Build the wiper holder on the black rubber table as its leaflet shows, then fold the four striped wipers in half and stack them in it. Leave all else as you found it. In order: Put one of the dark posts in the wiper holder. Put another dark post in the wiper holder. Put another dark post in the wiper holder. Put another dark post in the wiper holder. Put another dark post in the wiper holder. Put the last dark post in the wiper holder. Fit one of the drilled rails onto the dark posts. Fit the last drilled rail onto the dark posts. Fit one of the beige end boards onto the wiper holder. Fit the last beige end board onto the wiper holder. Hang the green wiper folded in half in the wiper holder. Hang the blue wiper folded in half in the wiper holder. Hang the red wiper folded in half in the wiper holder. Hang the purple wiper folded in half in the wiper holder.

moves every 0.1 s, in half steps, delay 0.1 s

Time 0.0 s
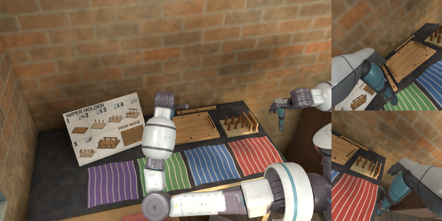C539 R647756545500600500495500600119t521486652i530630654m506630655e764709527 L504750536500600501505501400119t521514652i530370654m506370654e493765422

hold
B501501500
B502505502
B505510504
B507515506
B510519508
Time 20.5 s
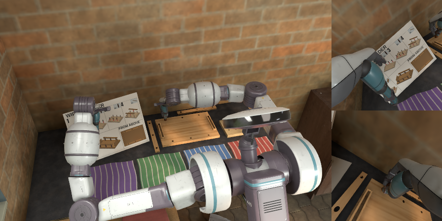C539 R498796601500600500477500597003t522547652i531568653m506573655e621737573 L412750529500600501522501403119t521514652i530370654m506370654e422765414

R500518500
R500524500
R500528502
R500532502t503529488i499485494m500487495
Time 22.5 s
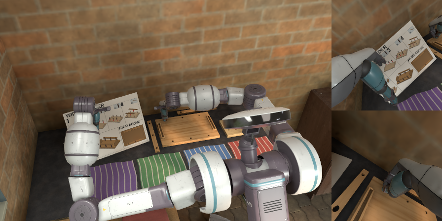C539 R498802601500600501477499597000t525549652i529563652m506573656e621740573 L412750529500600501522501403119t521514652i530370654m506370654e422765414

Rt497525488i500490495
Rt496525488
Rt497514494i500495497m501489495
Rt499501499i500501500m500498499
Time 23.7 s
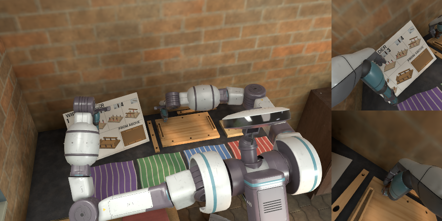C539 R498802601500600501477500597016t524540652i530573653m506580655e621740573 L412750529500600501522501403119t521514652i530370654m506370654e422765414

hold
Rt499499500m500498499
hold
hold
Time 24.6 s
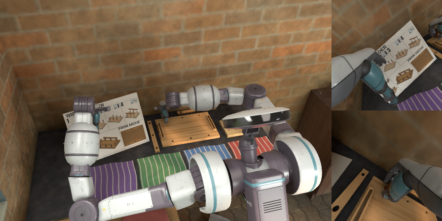C539 R498802601500600501477500597029t522534653i530582655m506583654e622741573 L412750529500600501522501403119t521514652i530370654m506370654e422765414

R504476499t499500500
R504472501
R502472500
R500474500
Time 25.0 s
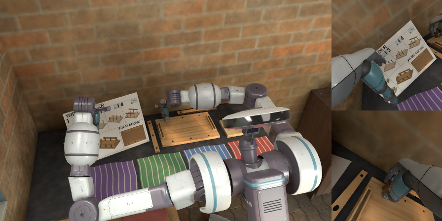C539 R499798601500600500478500597029t521534653i530582655m506583654e623739573 L412750529500600501522501403119t521514652i530370654m506370654e422765414

R500476498
R500478498e500482500
R500482500
R500488500
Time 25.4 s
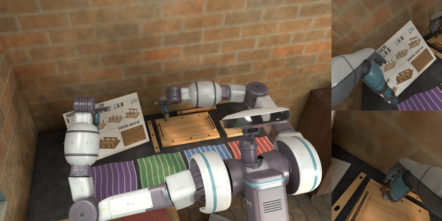C539 R499793601500600500478500597029t521533653i530582655m506583654e623736573 L412750529500600501522501403119t521514652i530370654m506370654e422765414

R500494500
hold
hold
R500502500
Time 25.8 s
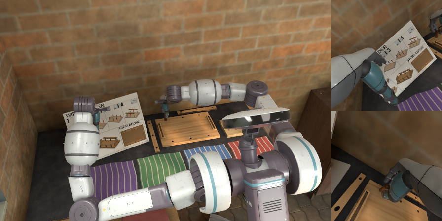C539 R499791601500600499477500597029t521533653i530582655m506583654e623735573 L412750529500600501522501403119t521514652i530370654m506370654e422765414

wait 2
R498496500
R498494500
R496492499
R498492500
R498494500
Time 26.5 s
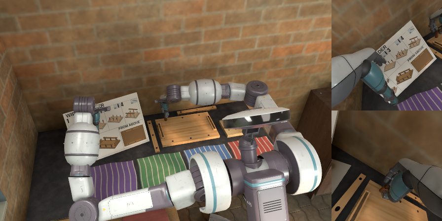C539 R499790601500600499477500597029t521533653i530582655m506583654e622735573 L412750529500600501522501403119t521514652i530370654m506370654e422765414

hold
hold
Rt500501500i500498500m500499500
Rt500504500i500495500m500495500
Ri500495500
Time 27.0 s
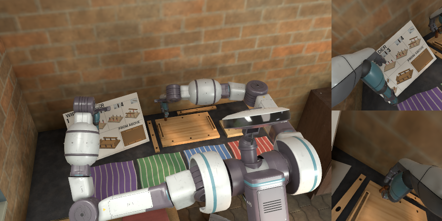C539 R499790601500600499477500597028t521534653i530581655m506582654e622735573 L412750529500600501522501403119t521514652i530370654m506370654e422765414

Rt500504500i500495500m500495500
Rt500504500i500495500m500495500
Ri500495500m500495500
Rt500504500i500494500m500495500
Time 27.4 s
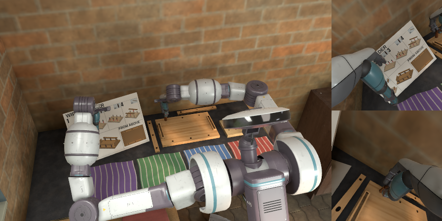C539 R499790601500600499477500597016t521539653i530575655m506576654e622735573 L412750529500600501522501403119t521514652i530370654m506370654e422765414

Rt500504500i500494500m500495500
Rt500504500i500494500m500495500
Rt500504500i500494500m500495500
Rt500504500m500495500
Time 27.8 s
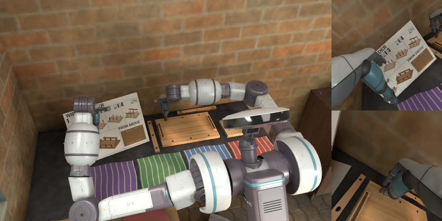C539 R499790601500600499477500597005t522543653i530568655m506570654e622735573 L412750529500600501522501403119t521514652i530370654m506370654e422765414

Rt500504500m500495500
Rt500505499i500495498m500498499
Rt501516494i499488495m501495497
Rt503527489i499481492m501492495
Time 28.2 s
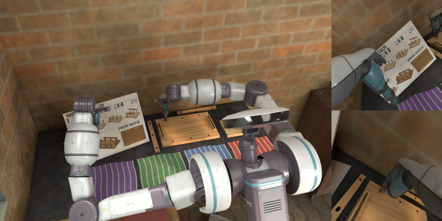C539 R499790601500600500477500597000t522546653i530564655m505567655e622735573 L412750529500600501522501403119t521514652i530370654m506370654e422765414

Rt503526489i499482492m501491495
Rt502520492i498485493m501492495
R499500498500500500500t502518492i496488494m501490495
Rt503510496i496491496m500497499
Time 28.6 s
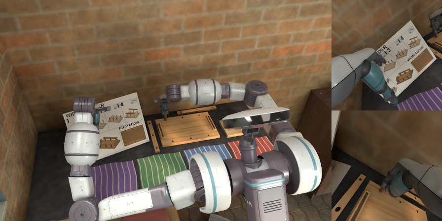C539 R499790601500600500477500597000t518556649i530561653m506562652e622735573 L412750529500600501522501403119t521514652i530370654m506370654e422765414

Rt504504500i499494498m500500501
Rt505507498i500492497m500499500
R501502502t506511496i500490495m500497499
R501504502t506517494i499487494m500495498
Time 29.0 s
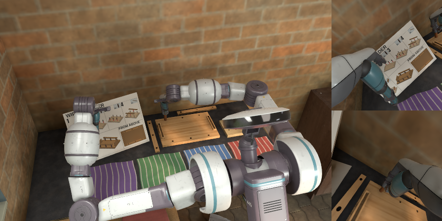C539 R499789600500600500477500597000t518554650i530561654m506563653e622735573 L412750529500600501522501403119t521514652i530370654m506370654e422765414

R500506502t506519492i499485493m501493497
R500508502t507521491i498483492m501492496
R500510502t506519492i498485493m501493497
R500510500t505514494i495488495m500494497
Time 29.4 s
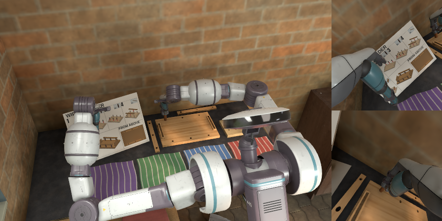C539 R499791601500600500478500597000t519556650i533560653m506563653e622735573 L412750529500600501522501403119t521514652i530370654m506370654e422765414

R500510500t504509496i496491496m500496498
R500512502t504512495i496488495m500495497
R499516504t506514495i498488494m501495498
Rt506515494i498488494m501494498
R501518502t506516494i498487494
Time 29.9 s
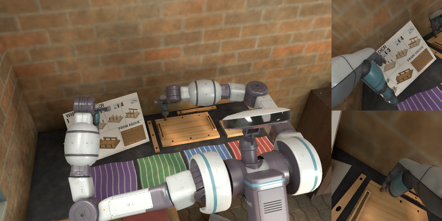C539 R499791600500600500478500597000t518555650i531560654m505563653e622736573 L412750528500600501522501403119t521514652i530370654m506370654e422765414

R501520502t506517493i498487493m501494497
R499524504t506518492i498486493
R499524504t506519492i498485493
Rt507514494i499486494m502496498
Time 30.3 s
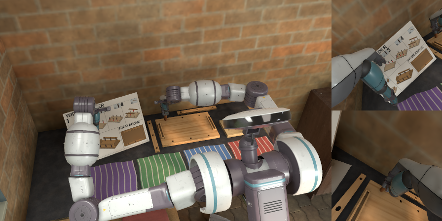C539 R499791600499600501478499597000t517556650i530560653m505562652e622736573 L412750528500600501522501403119t521514652i530370654m506370654e422765414

Rt507511497i500490496m502496499
Rt507511496i500489495
Rt505507498i498491497m500498500
Rt504504499i498494498m501500500
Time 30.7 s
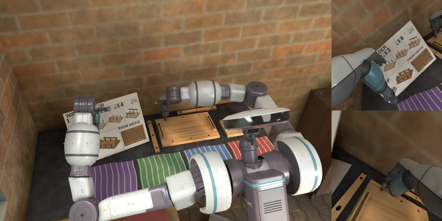C539 R499792600500600500477500597000t518555650i532560653m506561652e622736573 L412750528500600501522501403119t521514652i530370654m506370654e422765414

Rm501499500
Rt504507498i498495497
Rm500499500
Rt504509497i498494496
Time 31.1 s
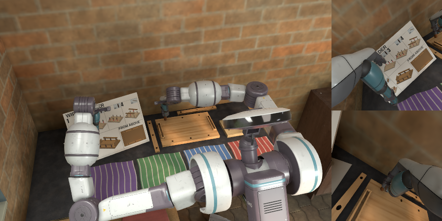C539 R499792600500600500478500597000t519554651i531560654m506561653e622736573 L412750528500600501522501403119t521514652i530370654m506370654e422765414

Rt504510497i498493497m500498499
Ri498492497
Rt505511496i499492496
Rt504508497i499494497m501498499
